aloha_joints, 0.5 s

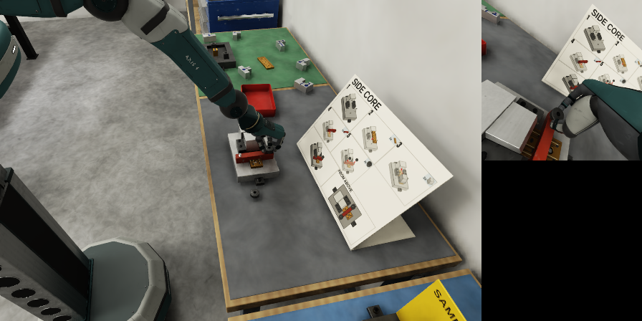R joints 4 86 61 -4 10, 745 -27 73, 3 11 -99, 98 -21 0, 9, tips 14 29 124, 15 64 125, 7 43 64. Torso joints 936. Base. Camera 469 -641 710, 19 67 -72, 96 -28 0
[0.069, 1.499, 1.061, -0.075, 0.179, 0.10, 0.014, 0.029, 0.124, 0.015, 0.064, 0.125, 0.007, 0.043, 0.064, 0.936, 0.000, 0.000, 0.000]

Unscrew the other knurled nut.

[0.040, 1.494, 1.060, -0.086, -0.299, 0.00, 0.020, 0.069, 0.105, 0.023, 0.024, 0.103, 0.007, 0.044, 0.063, 0.936, 0.000, 0.000, 0.000]
